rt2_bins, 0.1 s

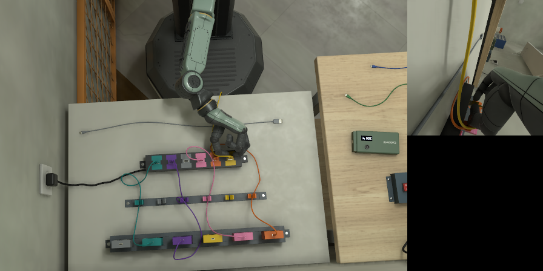R 617 47 892, 92 -3 -38, 6 100 7, 1, tips 21 40 130, 24 68 132, 8 54 76, -14 52 67. Base. Camera 818 -55 2269, -20 1 -98, 5 100 0

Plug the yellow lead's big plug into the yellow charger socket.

0 128 128 128 128 128 128 255 128 126 129 128 130 129 128 128 130 128 127 130 128 128 128
